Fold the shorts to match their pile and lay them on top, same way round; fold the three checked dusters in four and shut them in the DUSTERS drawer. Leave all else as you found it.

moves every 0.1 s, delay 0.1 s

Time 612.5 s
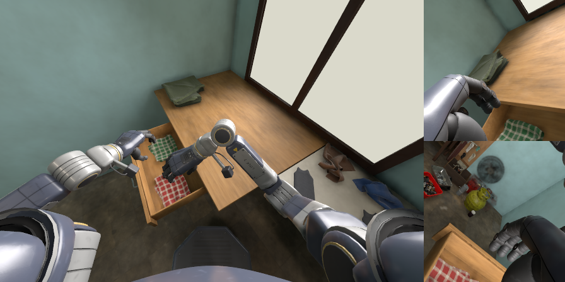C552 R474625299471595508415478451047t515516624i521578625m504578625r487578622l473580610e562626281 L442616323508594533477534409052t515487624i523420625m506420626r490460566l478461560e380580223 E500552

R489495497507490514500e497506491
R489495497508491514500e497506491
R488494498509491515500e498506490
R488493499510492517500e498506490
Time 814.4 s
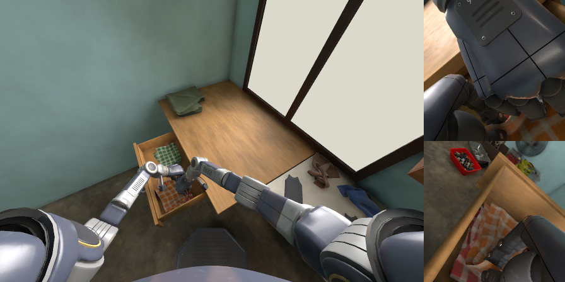C552 R466710312502600501414502449000t515535625i522550625m506551626r487548622l472549609e535621283 L454710332502600501414502449000t515465625i524452625m507450625r490457556l478458551e419630251 E500552

hold
L500499499
hold
hold
hold
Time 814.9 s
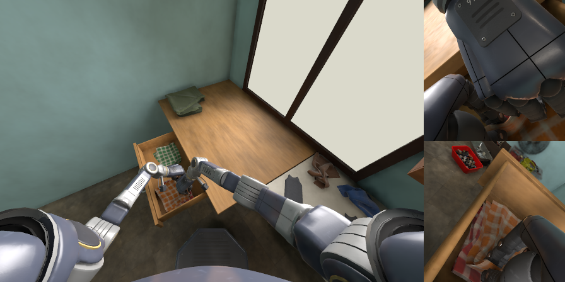C552 R467711313503600502414503449000t515535625i522550625m506551626r487548622l472549609e535621283 L455711333503600501414504449000t515465625i524452625m507450625r490457556l478458551e419630252 E500552

L501499500
L502499500
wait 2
Rt505541479l500501500 Li493518491m498517490
Rt503529487i498489495m499497496r501503500l498506501 Lt504472488i497508496m499508494r500501502l500501501
R501498499t501505497i499508500m498511499r499516501l498515501 L501498499t501495497i500490501m500490499r500501504l501501503
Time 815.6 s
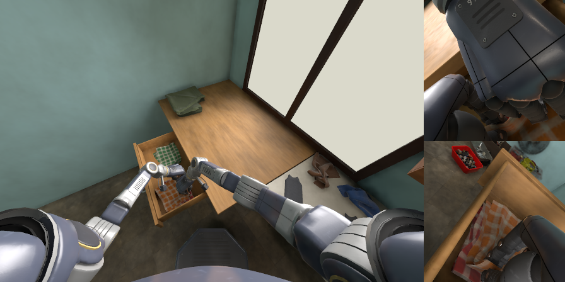C552 R467711313503600502414503449000t515535625i522550625m506551626r487548622l473549609e535621283 L455711333503600501414504449000t515465625i524452625m507450625r490457556l478458551e419630252 E500552

Rt500487499i500521500m498520500r499524500l499521501 Lt500512500i500477501m500480500r500502508l501503506
Rt500481500i499520500m499517500r500520500l501521499 Lt500517500i500479500m499480500l501502507
Ri500518499m500514500l502513499 Lt500519501i499482499m499483501
Rt500492500i500507499m500506499r501505500l501506499 Lt500508500i499492499m500493500r500500502
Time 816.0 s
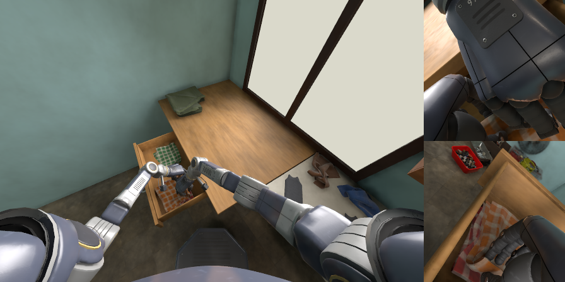C552 R467711313503600502414503449024t515528624i521566626m504568625r486569622l471569610e535621283 L455710333503600501414504449024t515472624i524434626m507433625r490459563l479461557e419630252 E500552

Ri500502500m500503500 Li500497500m500498500r500500502l500500501
Rl500501500 Lt500499500m500501500
Li500501500
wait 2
R501498499 L500498499
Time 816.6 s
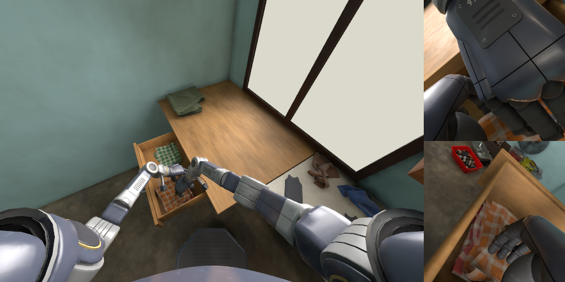C552 R467711313503600502414503449038t515520624i521573626m504574625r487574622l472575609e535621283 L455710333503600501414504449038t515480624i524427625m506427625r490460566l479461559e419630252 E500552

hold
R501498498 L501498499
R501497498 L501497499
hold
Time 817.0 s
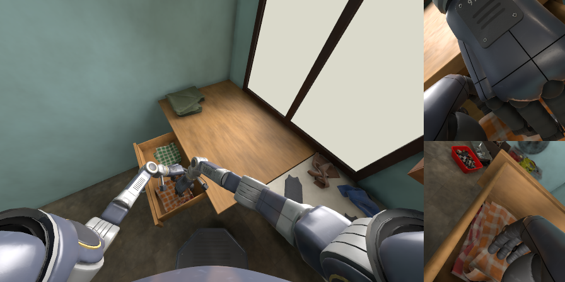C552 R467710312503600502414503449038t515520624i521573626m504574625r487574622l472575609e535621283 L455710333503600501414504449038t515480624i524427625m506427625r490460566l479461559e419630252 E500552

R501498499 L501498499
L501498499
R501498499
L501498499
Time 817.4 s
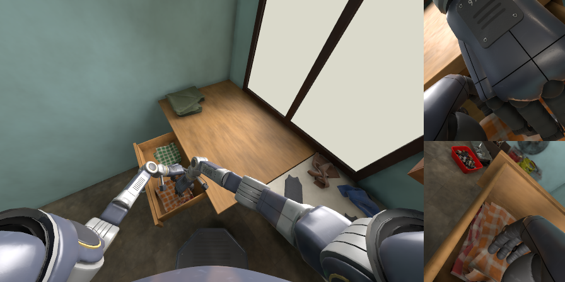C552 R467710312503600502414503449038t515520624i521573626m504574625r487574622l472575609e536621283 L455709333503600501414504449038t515480624i524427625m506427625r490460566l479461559e419630251 E500552

hold
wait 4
R502499499
hold
hold
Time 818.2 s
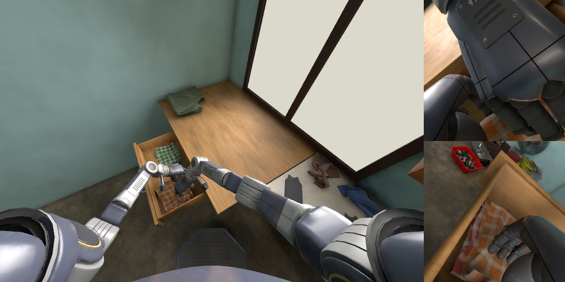C552 R467709312503600502414503449038t515520624i521573626m504574625r487574622l472575609e537622283 L455709333503600501414504449038t515480624i524427625m506427625r490460566l479461559e419630251 E500552

hold
R501495499 L500495499
R501490499e508500503 L500491499
R500486499e511501503 L500487499
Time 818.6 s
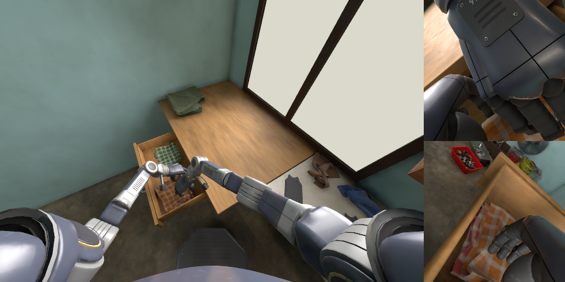C552 R467708312503600502414503449038t515520624i521573626m504574625r487574622l472575609e537622283 L455708333504600502414504449038t515480624i524427625m506427625r490460566l479461559e419630251 E500552

R500483498e510502502 L500483499
R501482498 L500481499
R500481499 L499481498
R500479498 L499481497e492497496
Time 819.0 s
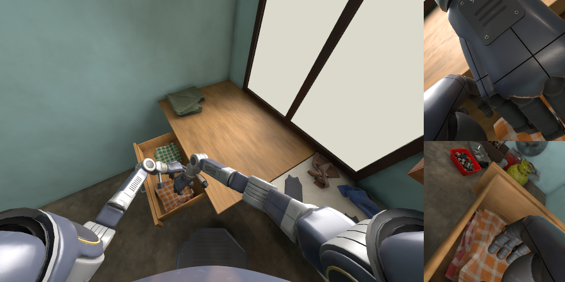C552 R467701312503600502414503449038t515520624i521573626m504574625r487574622l472575609e542623283 L455701333503600502414504449038t515480624i524427625m506427625r490460566l479461559e417630249 E500552

R500477498 L498479497
R500476498 L497478497
R500475498 L496478497
R499475498499500501500 L496478497
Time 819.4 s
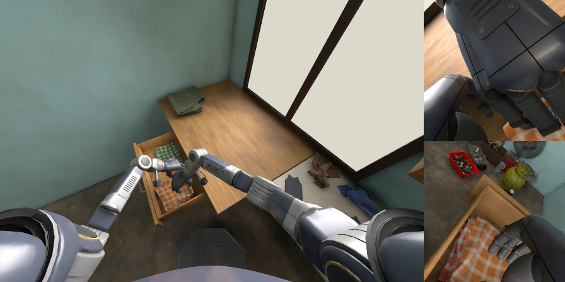C552 R466690312503600502414503449038t515520624i521573626m504574625r487574622l472575609e547624284 L453691332503600502414504449038t515480624i524427625m506427625r490460566l479461559e414629246 E500552

R500476499 L497479497
R503476499500502501500 L495480496
R508476499500505501500 L491480494501500499500
R518478500499508501500 L484483491501500498500
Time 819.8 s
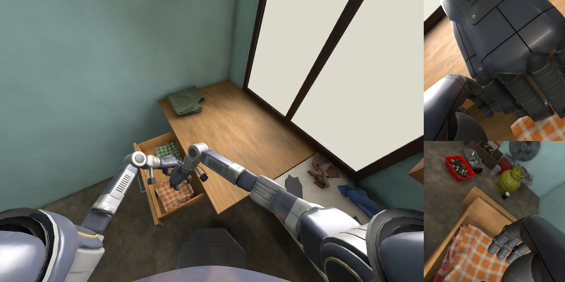C552 R467680312501600502413502451038t515520624i521573626m504574625r487574622l472575609e550624284 L451682331503600502414504449038t515480624i524427625m506427625r490460566l479461559e412628244 E500552

R526479501499512502500 L479485489501500498500e492495488
R530479501499513503500 L477486488501500498500
R530479501499513502500 L477486488501501498500
R530480501499514502500 L477486488501500498500
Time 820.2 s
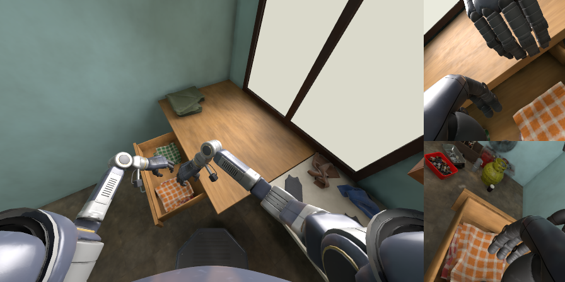C552 R478670313498600500405498467038t515520624i521573626m504574625r487574622l472575609e559629276 L441676326507600504414508449038t515480624i524427625m506427625r490460566l479461559e410626238 E500552

R529480502499514502500 L477486488501500498500
R529480501500513502500 L477486488502500498500
R530480501500513502500e510506479 L476487488501500498500
R529481502499514502500e507506480 L478489488501500497500
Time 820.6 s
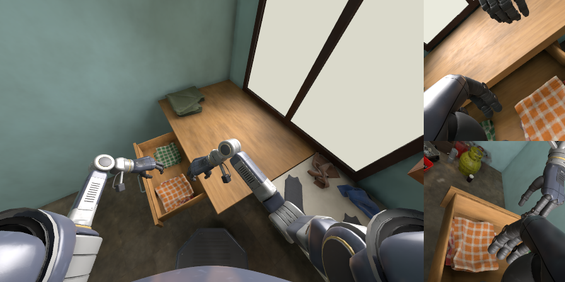C552 R491661314494600501401494488038t515520624i521573626m504574625r487574622l472575609e565634265 L431670321510599507415512449038t515480624i524427625m506427625r490460566l479461559e408625232 E500552

R528484502500514502500 L480491488
R526488502501515502500 L482495487501500498500
R525490503501516503500 L484498487501500498500
R525491503501516503500 L485499486501500498500e498496491
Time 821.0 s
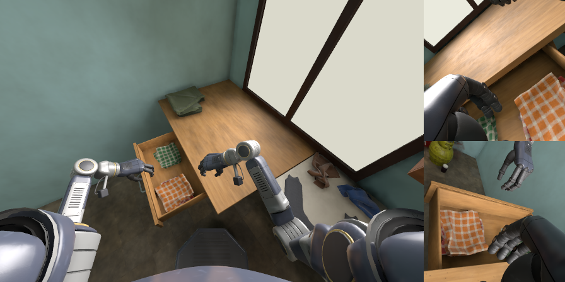C552 R503655315490599503401490512038t515520624i521573626m504574625r487574622l472575609e566637254 L422667316514599508415516450038t515480624i524427625m506427625r490460566l479461559e407624228 E500552

R525492503501516503500 L486499486501500498500
R525492503502516503500 L486500487501500498500
R525492503502516503500 L485500487501500498500
R524492503501516503500 L485500486
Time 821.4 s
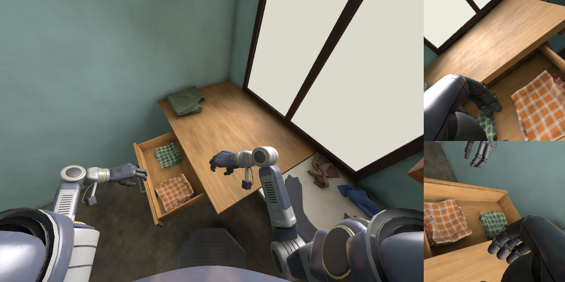C552 R513651317486599508408484536038t515520624i521573626m504574625r487574622l472575609e562639242 L415667310517598510416520450038t515480624i524427625m506427625r490460566l479461559e407623224 E500552

R524492503501516503500 L485499487501500499500
R524492502502516503500 L485499487501500498500
R525492502502516503500 L485500486501500498500
R525492503502516503500 L485500486501500498500
